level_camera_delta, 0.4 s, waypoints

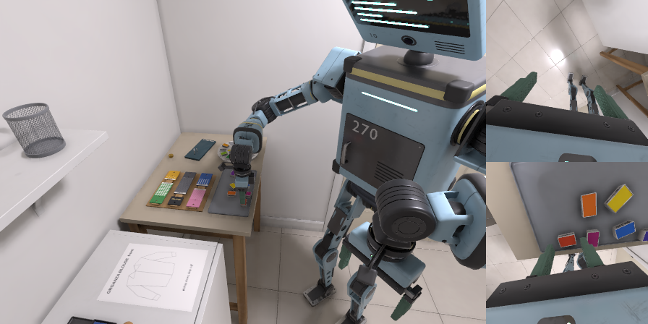R -18 736 809, 0 100 0, 8 0 100, 50. L 233 498 283, 0 100 0, -53 0 85, 110. Base. Camera 786, -1 57 82, 100 3 0

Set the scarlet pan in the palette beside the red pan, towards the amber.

R502525499500500500483 L500500500 B500500500
